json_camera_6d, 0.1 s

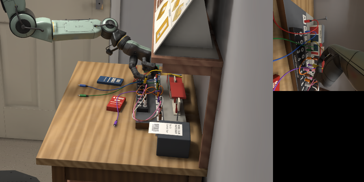R 42 -47 1830, 19 91 -37, 95 -8 30, 0, tips 23 42 129, 26 66 131, 8 54 76, -14 51 68. Camera 866, 5 -90 -44
{"arm": {"position": [0.042, -0.047, 1.830], "rotation": [-0.241, 0.405, 0.882, 0.952, -0.078, 0.296], "gripper": 0.000, "thumb": [0.023, 0.042, 0.129], "index": [0.026, 0.066, 0.131], "middle": [0.008, 0.054, 0.076], "ring": [-0.014, 0.051, 0.068]}}

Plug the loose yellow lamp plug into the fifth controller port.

{"arm": {"position": [0.045, -0.036, 1.834], "rotation": [-0.240, 0.415, 0.878, 0.950, -0.087, 0.301], "gripper": 0.001, "thumb": [0.023, 0.050, 0.125], "index": [0.027, 0.058, 0.126], "middle": [0.008, 0.054, 0.077], "ring": [-0.014, 0.052, 0.068]}}
